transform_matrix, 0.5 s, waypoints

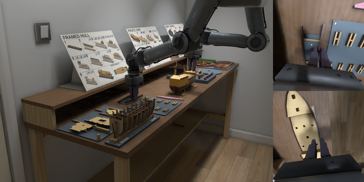R 302 -271 942, 0 1 -100, -100 1 0, 16. L 511 77 827, 0 0 -100, -100 10 0, 12. Base. Camera -215 1296 1277, 48 -83 -28, -86 -50 -1
right matrix: -0.008 -1.000 -0.001 0.302 -1.000 0.008 0.006 -0.271 -0.006 0.001 -1.000 0.942; gripper: 0.016
left matrix: -0.097 -0.995 0.002 0.511 -0.995 0.097 0.001 0.077 -0.001 -0.002 -1.000 0.827; gripper: 0.012
base: 0.000 0.000 0.000

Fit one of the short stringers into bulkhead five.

left matrix: -0.097 -0.995 0.002 0.510 -0.995 0.097 0.001 0.079 -0.001 -0.002 -1.000 0.842; gripper: 0.000
